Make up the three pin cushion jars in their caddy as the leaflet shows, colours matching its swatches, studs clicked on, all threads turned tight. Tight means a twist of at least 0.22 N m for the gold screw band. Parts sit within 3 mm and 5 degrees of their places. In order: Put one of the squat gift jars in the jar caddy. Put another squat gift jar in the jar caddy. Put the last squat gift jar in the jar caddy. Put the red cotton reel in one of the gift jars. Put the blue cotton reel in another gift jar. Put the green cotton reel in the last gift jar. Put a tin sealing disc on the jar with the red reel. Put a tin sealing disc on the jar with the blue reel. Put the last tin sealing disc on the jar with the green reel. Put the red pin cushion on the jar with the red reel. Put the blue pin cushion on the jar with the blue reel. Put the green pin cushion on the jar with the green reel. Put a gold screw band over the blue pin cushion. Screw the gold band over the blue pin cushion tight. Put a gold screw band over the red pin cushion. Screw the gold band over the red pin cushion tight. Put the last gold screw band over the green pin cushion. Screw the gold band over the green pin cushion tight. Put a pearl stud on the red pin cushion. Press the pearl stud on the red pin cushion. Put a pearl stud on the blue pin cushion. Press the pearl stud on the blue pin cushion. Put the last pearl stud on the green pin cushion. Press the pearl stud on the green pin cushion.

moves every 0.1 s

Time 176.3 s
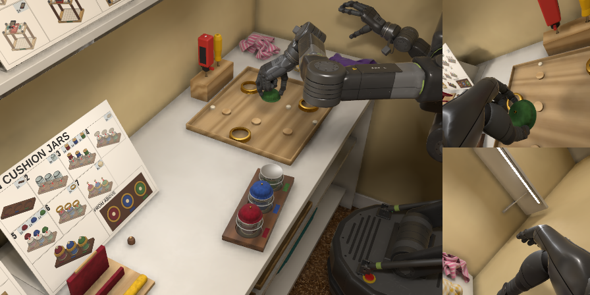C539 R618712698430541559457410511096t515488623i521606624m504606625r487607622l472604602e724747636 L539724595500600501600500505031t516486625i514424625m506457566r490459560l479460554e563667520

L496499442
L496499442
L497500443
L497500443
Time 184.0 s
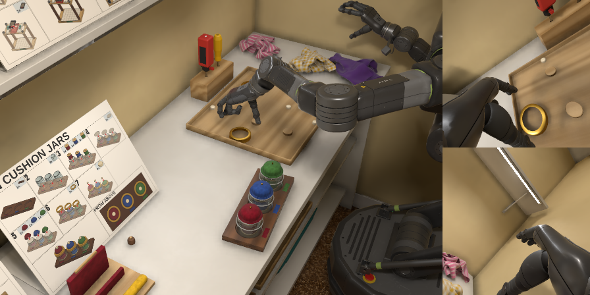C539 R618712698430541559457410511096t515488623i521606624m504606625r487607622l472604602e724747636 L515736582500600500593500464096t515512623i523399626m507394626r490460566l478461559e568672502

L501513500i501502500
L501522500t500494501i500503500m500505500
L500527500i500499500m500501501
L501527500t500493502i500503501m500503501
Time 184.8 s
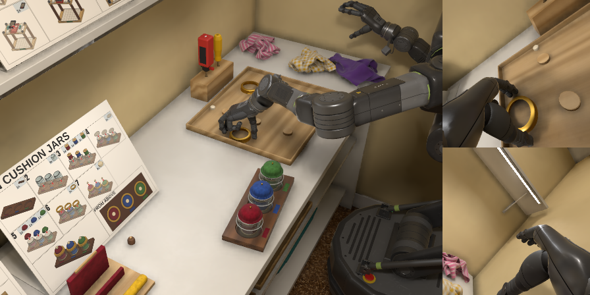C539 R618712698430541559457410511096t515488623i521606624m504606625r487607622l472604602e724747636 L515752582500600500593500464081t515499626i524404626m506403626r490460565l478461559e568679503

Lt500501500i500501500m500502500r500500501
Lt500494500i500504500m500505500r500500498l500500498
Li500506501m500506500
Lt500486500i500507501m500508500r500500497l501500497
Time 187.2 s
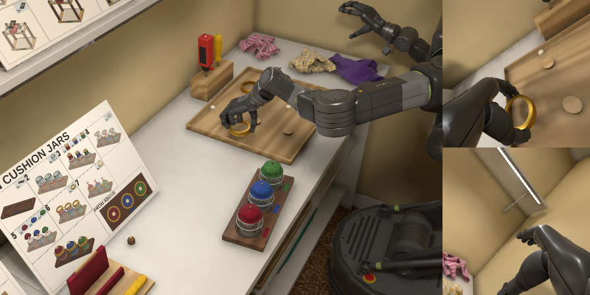C539 R618712698430541559457410511096t515488623i521606624m504606625r487607622l472604602e724747636 L515743582500600500595500469064t515491625i524413626m507412625r490457556l478458551e568676502

L501447494500484500500e500476499
L503454482499482500500
L505469465499481500500
L507484451500481500500
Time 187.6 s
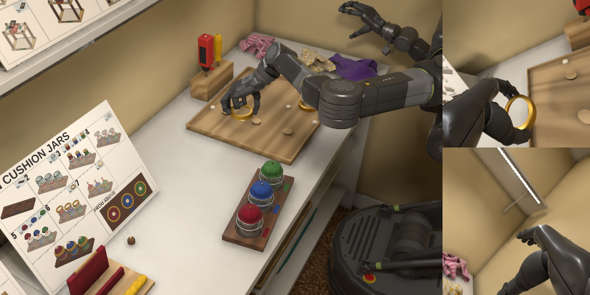C539 R618712698430541559457410511096t515488623i521606624m504606625r487607622l472604602e724748636 L516726576500600500599500489064t515491625i524413626m507412625r490457556l478458551e570668498

L507493445500481499500
L507497445500481499500
L508499445499480500500
L508499445499480500500
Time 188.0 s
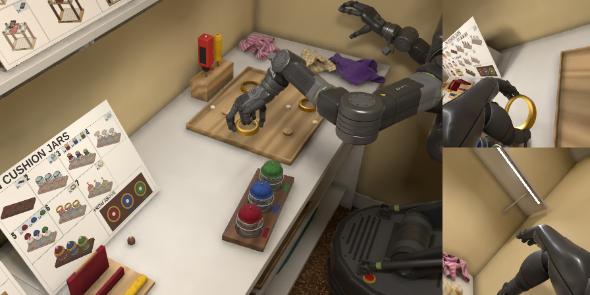C539 R618711698430541559457410511096t515488623i521606624m504606625r487607622l472604602e724748636 L520723551500600501598500521064t515491625i524413626m507412625r490457556l478458551e578669484

L508499445499481500500
L507499445500481500500
L507499446500481499500
L507499445499480499500
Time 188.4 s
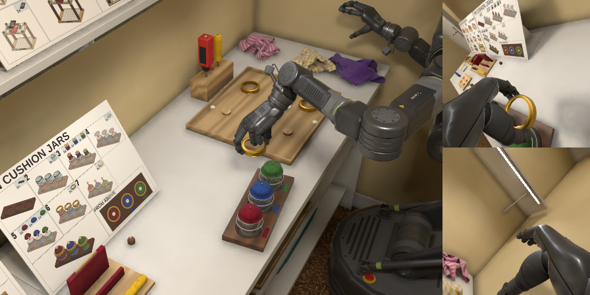C539 R618711698430541559457410511096t515488623i521606624m504606625r487607622l472604602e724748636 L523723527500600501588500547064t515491625i524413626m507412625r490457556l478458551e589670473

L507499446499481500500
L507499451499484500500
L506499460500488500500
L504499471500493499500
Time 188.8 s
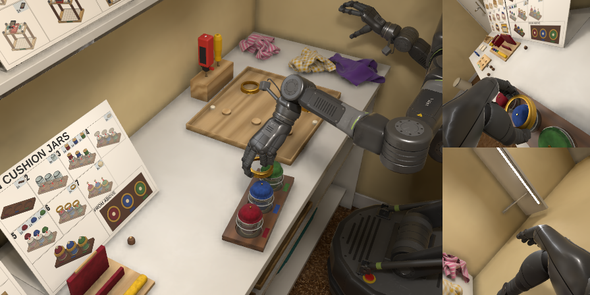C539 R618711698430541559457410511096t515488623i521606624m504606625r487607622l472604602e724748636 L526723507500600501575500566064t515491625i524413626m507412625r490457556l478458551e599672465

L502499481499497499500
L501499490499499500500
hold
hold
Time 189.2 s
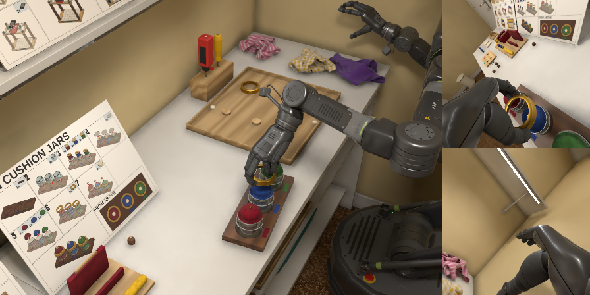C539 R618711698430541559457410511096t515488623i521606624m504606625r487607622l472604602e724748636 L527723501500600500573500568064t515491625i524413626m507412625r490457556l478458551e603672463

hold
hold
hold
L499499502
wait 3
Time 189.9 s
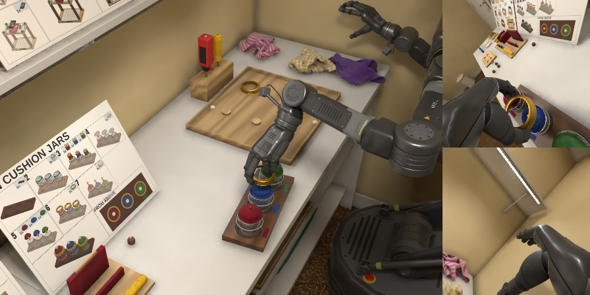C539 R618711698430541559457410511096t515488623i521606624m504606625r487607622l472604602e724748636 L527722501500600500573500568064t515491625i524413626m507412625r490457556l478458551e602672463

L500506502
L500513503
L500519503
L500521502
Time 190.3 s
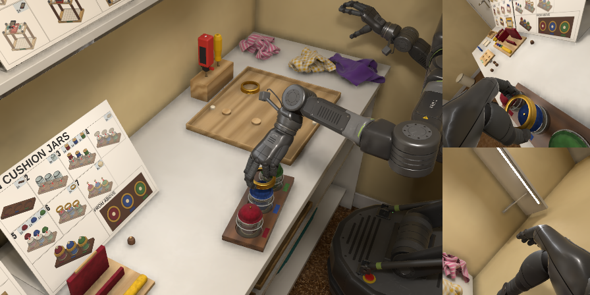C539 R618711698430541559457410511096t515488623i521606624m504606625r487607622l472604602e724748636 L527727501500600500573500568064t515491625i524413626m507412625r490457556l478458551e602672463

L500522501
L500520502
L499516502
L499511501
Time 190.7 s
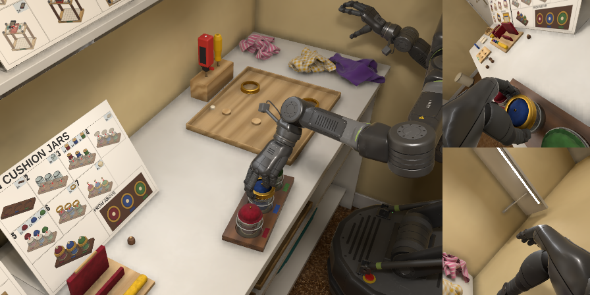C539 R618711698430541559457410511096t515488623i521606624m504606625r487607622l472604602e724748636 L527735502500600500573500568064t515491625i524413626m507412625r490457556l478458551e601673464

L499507501
L500504501
L500502501
hold
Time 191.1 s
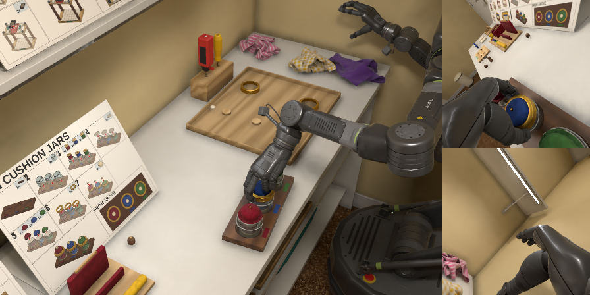C539 R618711698430541559457410511096t515488623i521606624m504606625r487607622l472604602e724748636 L527738502500600500573500568064t515491625i524413626m507412625r490457556l478458551e601673464

hold
L500502501t502480498
L500503501500503500500
L500503501500517499500
L500504501500533499500
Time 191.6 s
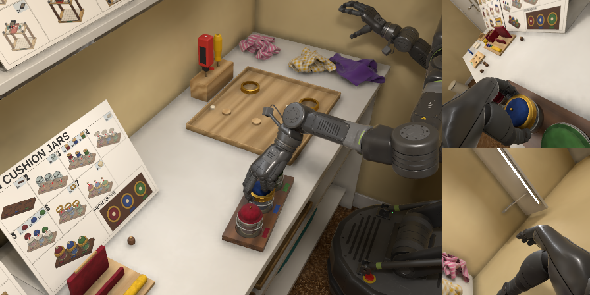C539 R618711698430541559457410511096t515488623i521606624m504606625r487607622l472604602e724748636 L527738501500600500583500556064t516492625i523413626m506412625r490457556l478458551e603673463

L500504501500541499500
L501504501500543500500t501485499i500508500m500508499e529502486
Re499500498 L500504501500544500500t500495500i500503500m500503500e526503489
L500503501500541500500t500501500i500499500m500499500e518502494
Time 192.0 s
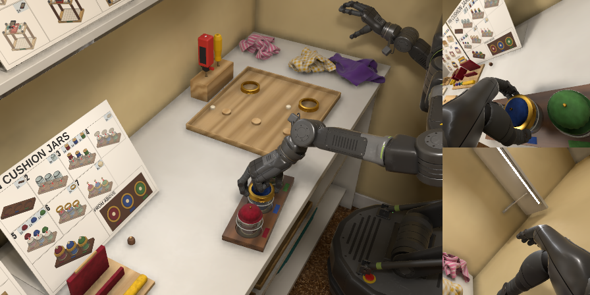C539 R618711698430541559457410511096t515488623i521606624m504606625r487607622l472604602e724748636 L527738501500600499600500499066t515493625i524413626m506412625r490457556l478458551e614674457

L499501501501526500500t500501500i500499500m500499500
L499499500500508500500t500501500i500498500m500498500
L499496501500485500500t500502500i500497500m500497500
L500496502500468500500t500503500i500496500m500496500
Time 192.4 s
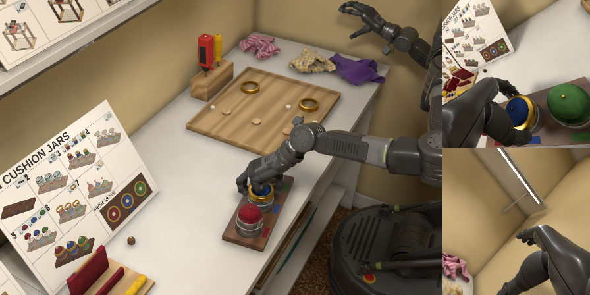C539 R618711698430541559457410511096t515488623i521606624m504606625r487607622l472604602e724748636 L527738501501600500600499498071t516495625i524409626m506409625r490457556l478458551e615673457

L500497502500458500500t500504500i500498500r500500501l500500501
L499497501500451500500t499503500r500501502l501502503
L498498501499447500500r500502506l501503504
L498498501499447500500i500499500r500501504l501503504
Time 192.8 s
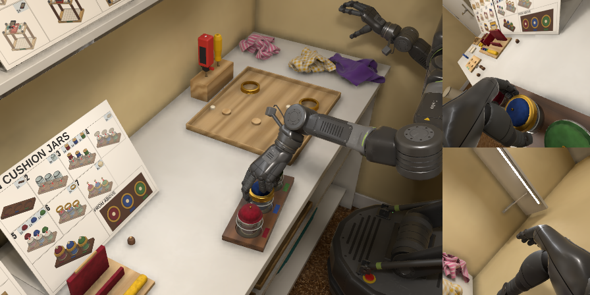C539 R618711698430541559457410511096t515488623i521606624m504606625r487607622l472604602e724748636 L527738501500600501583499555076t515498625i524408626m506407625r490459559l479460554e604673462

L499499501499447500500t500501500l500501505
L500499501499447500500r500500502
L500499502499447499500l500499503
L500499502499448499500r500500502e467500531
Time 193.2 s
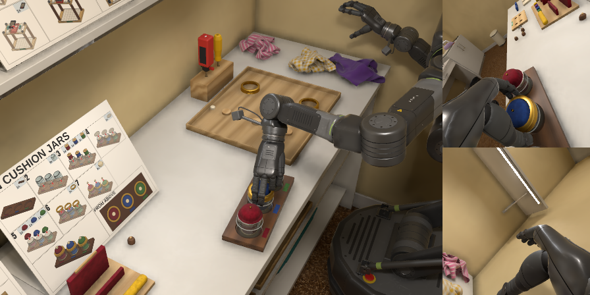C539 R618711698430541559457410511096t515488623i521606624m504606625r487607622l472604602e724748636 L527738501499600500522500598077t515499625i524407626m506407625r490459563l478461559e589673473

L500499502500448499500t500495500i500504500m500506501r500501503
L500498501500447499500t500491500i500509500
L501499501500459499500t500496500i500504500
L500499502499478500500t500501500i500499500m500505500
